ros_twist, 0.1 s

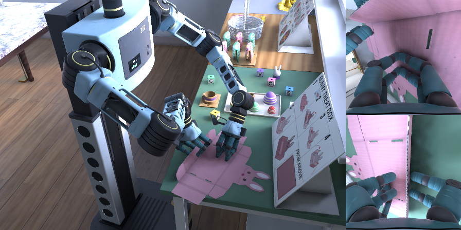R 320 -16 766, 37 -8 -93, -91 18 -37, 23, tips 19 -20 109, 19 20 109, -19 18 109, -19 -20 109. L 406 28 749, -12 -68 -72, 15 71 -69, 0, tips 19 -3 127, 19 -11 132, -19 -10 132, -19 -3 126. Base. Camera 647 -873 1648, -35 72 -60, 92 39 -7

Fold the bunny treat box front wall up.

right_twist: {linear: {x: -0.015, y: 0.004, z: -0.015}, angular: {x: 0.00, y: 0.00, z: 0.00}}
right_gripper: {position: 0.024}
right_thumb: {thumb_x: 0.000, thumb_y: 0.000, thumb_z: 0.000}
right_index: {index_x: 0.000, index_y: 0.000, index_z: 0.000}
right_middle: {middle_x: 0.000, middle_y: 0.011, middle_z: -0.001}
right_ring: {ring_x: 0.000, ring_y: 0.000, ring_z: 0.000}
left_twist: {linear: {x: 0.000, y: 0.000, z: 0.000}, angular: {x: 0.00, y: 0.00, z: 0.00}}
left_gripper: {position: 0.000}
left_thumb: {thumb_x: 0.000, thumb_y: 0.000, thumb_z: 0.000}
left_index: {index_x: 0.000, index_y: 0.000, index_z: 0.000}
left_middle: {middle_x: 0.000, middle_y: 0.000, middle_z: 0.000}
left_ring: {ring_x: 0.000, ring_y: 0.000, ring_z: 0.000}
cmd_vel: {linear: {x: 0.000, y: 0.000}, angular: {z: 0.00}}
